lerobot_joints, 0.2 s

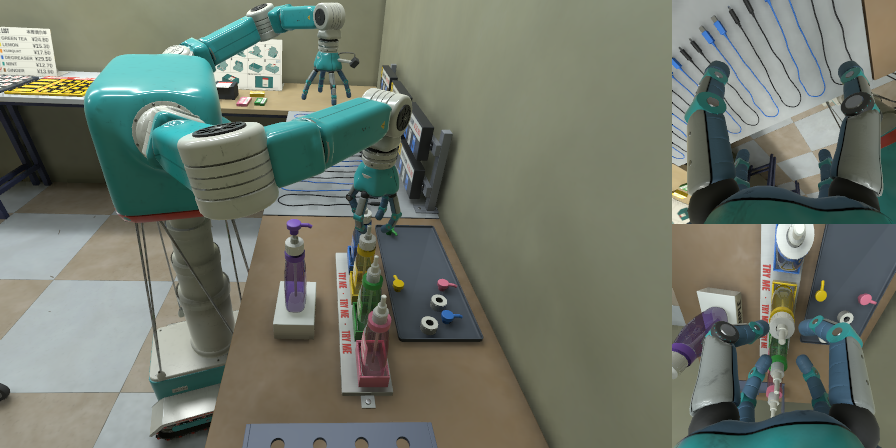R joints 69 97 -59 114 104 -90 89, 382 -433 210, 0 0 -100, 58 -82 0, 45, tips 0 -29 123, 29 0 123, 0 29 123, -29 0 123. L joints 105 49 -75 91 -70 97 -25, 463 139 294, 0 0 -100, 0 -100 0, 126, tips 0 73 123, 73 0 123, 0 -73 123, -73 0 123. Torso joints 415. Base. Camera 118 -954 602, 28 77 -57, 95 -31 5
{"right_j1.pos": 69.0, "right_j2.pos": 97.3, "right_j3.pos": -58.9, "right_j4.pos": 113.8, "right_j5.pos": 104.2, "right_j6.pos": -89.6, "right_j7.pos": 89.1, "right_grip.pos": 35, "right_thumb_x.pos": 0.0, "right_thumb_y.pos": -29.1, "right_thumb_z.pos": 123.0, "right_index_x.pos": 29.2, "right_index_y.pos": 0.0, "right_index_z.pos": 123.1, "right_middle_x.pos": 0.0, "right_middle_y.pos": 29.1, "right_middle_z.pos": 123.1, "right_ring_x.pos": -28.8, "right_ring_y.pos": 0.0, "right_ring_z.pos": 123.2, "left_j1.pos": 105.1, "left_j2.pos": 49.1, "left_j3.pos": -74.5, "left_j4.pos": 90.9, "left_j5.pos": -69.8, "left_j6.pos": 96.5, "left_j7.pos": -24.6, "left_grip.pos": 100, "left_thumb_x.pos": 0.0, "left_thumb_y.pos": 72.7, "left_thumb_z.pos": 123.1, "left_index_x.pos": 72.8, "left_index_y.pos": 0.0, "left_index_z.pos": 123.1, "left_middle_x.pos": 0.0, "left_middle_y.pos": -72.8, "left_middle_z.pos": 123.1, "left_ring_x.pos": -72.8, "left_ring_y.pos": 0.0, "left_ring_z.pos": 123.1, "t1.pos": 415.1, "forward.pos": 0.0, "left.pos": 0.0, "turn_left.pos": 0.0}

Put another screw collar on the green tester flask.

{"right_j1.pos": 74.1, "right_j2.pos": 94.2, "right_j3.pos": -61.9, "right_j4.pos": 106.1, "right_j5.pos": 104.3, "right_j6.pos": -92.9, "right_j7.pos": 72.5, "right_grip.pos": 36, "right_thumb_x.pos": 0.0, "right_thumb_y.pos": -29.2, "right_thumb_z.pos": 123.0, "right_index_x.pos": 28.6, "right_index_y.pos": 0.0, "right_index_z.pos": 123.1, "right_middle_x.pos": 0.0, "right_middle_y.pos": 28.5, "right_middle_z.pos": 123.0, "right_ring_x.pos": -28.9, "right_ring_y.pos": 0.0, "right_ring_z.pos": 123.1, "left_j1.pos": 105.1, "left_j2.pos": 49.1, "left_j3.pos": -74.5, "left_j4.pos": 90.7, "left_j5.pos": -69.8, "left_j6.pos": 96.6, "left_j7.pos": -24.6, "left_grip.pos": 100, "left_thumb_x.pos": 0.0, "left_thumb_y.pos": 72.7, "left_thumb_z.pos": 123.1, "left_index_x.pos": 72.8, "left_index_y.pos": 0.0, "left_index_z.pos": 123.1, "left_middle_x.pos": 0.0, "left_middle_y.pos": -72.8, "left_middle_z.pos": 123.1, "left_ring_x.pos": -72.8, "left_ring_y.pos": 0.0, "left_ring_z.pos": 123.1, "t1.pos": 414.4, "forward.pos": -0.1, "left.pos": 0.0, "turn_left.pos": 0.0}
